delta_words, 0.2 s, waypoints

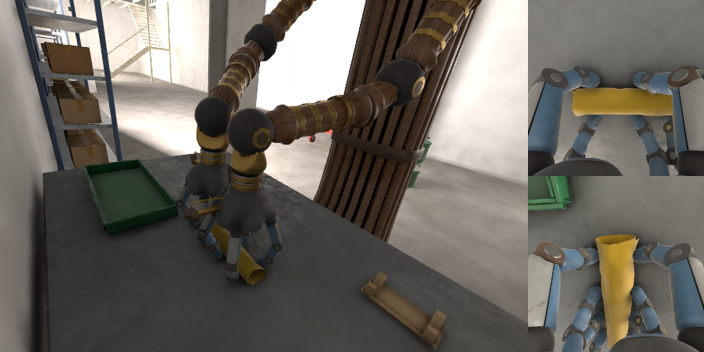R -96 381 517, 0 100 0, 99 0 -13, 75, tips 0 -48 179, 48 0 179, 1 47 179, -48 0 179. L -12 381 407, 0 100 0, -99 0 13, 76, tips 0 48 178, 47 0 179, 0 -48 179, -48 0 179. Base. Camera 1199, 5 40 91, 99 -11 0

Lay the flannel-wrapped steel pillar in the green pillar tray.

R right 1 down 2 tipaway 0 open 1t500500500i500500500m500500500r499500500 L right 1 down 2 away 1 cw 1 open 1t500500500i501500500m500500500r500500500 B500500500
